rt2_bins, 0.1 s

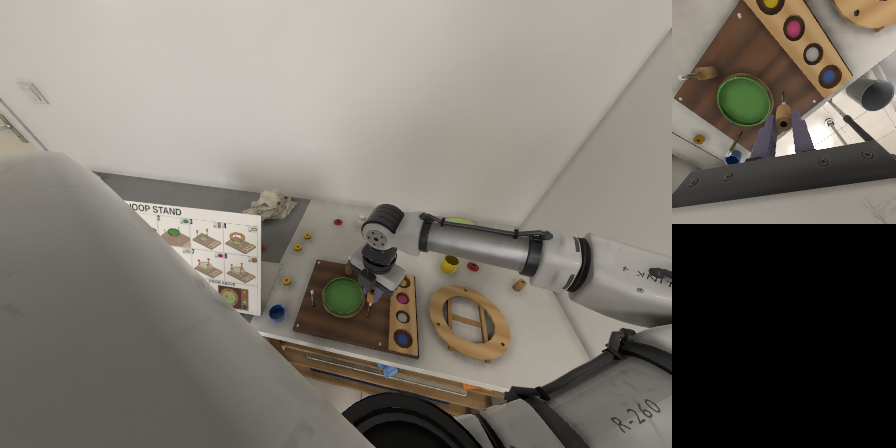R 520 158 150, 1 -1 -100, -8 -100 1, 21. Base. Camera 236 51 649, 58 45 -68, 61 -79 0

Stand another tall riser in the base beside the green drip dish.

0 128 128 127 128 128 128 255 128 128 128
